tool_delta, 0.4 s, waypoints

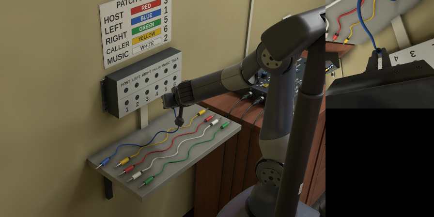R 33 807 1313, -23 64 73, -96 -2 -28, 12. Camera 953, 0 53 85, 100 0 0

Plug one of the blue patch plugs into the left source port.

R468572414465501469488
